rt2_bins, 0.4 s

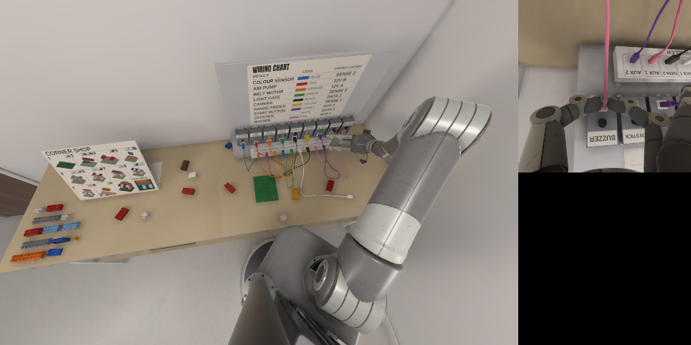R 764 128 178, 51 60 -61, -73 68 7, 6, tips 0 -16 157, 30 124 157, 0 14 159, -30 124 158. Base. Head 33 62. Camera -6 192 923, 39 26 -88, 54 -84 0

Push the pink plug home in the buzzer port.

0 132 131 128 128 128 128 244 128 128 128 128 128 128 128 128 128 128 128 128 128 128 128 128 128
